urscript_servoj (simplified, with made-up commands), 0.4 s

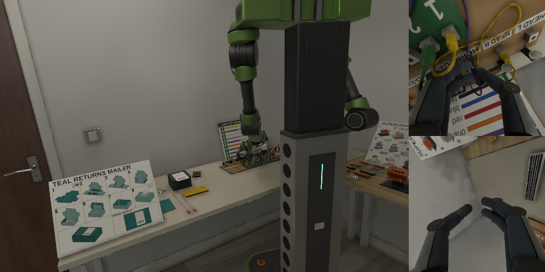R joints -15 -34 116 -96 -91 -68, 309 -394 246, 35 -76 -54, 4 59 -80, 15, tips 0 -17 145, 12 16 147, -12 15 146. L joints -35 10 62 118 87 132, 531 100 51, 42 23 -88, 17 93 33, 5, tips 0 8 145, 12 -17 146, -12 -11 145. Torso joints 764. Base. Camera -904 603 604, 96 -16 -23, -18 -98 -9
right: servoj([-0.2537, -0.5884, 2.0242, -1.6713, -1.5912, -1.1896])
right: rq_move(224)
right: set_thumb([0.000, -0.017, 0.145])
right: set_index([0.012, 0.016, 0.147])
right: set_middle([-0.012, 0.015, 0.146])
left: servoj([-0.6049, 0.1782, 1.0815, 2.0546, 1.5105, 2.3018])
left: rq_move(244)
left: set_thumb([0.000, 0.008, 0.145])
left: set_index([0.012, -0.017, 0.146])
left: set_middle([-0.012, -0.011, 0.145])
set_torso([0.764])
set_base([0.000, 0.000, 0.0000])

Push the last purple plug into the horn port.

right: servoj([-0.2544, -0.5871, 2.0245, -1.6713, -1.5916, -1.1918])
left: servoj([-0.6052, 0.1889, 1.0418, 2.0549, 1.4999, 2.3235])
left: rq_move(255)
left: set_thumb([0.000, -0.003, 0.141])
left: set_middle([-0.012, 0.009, 0.135])
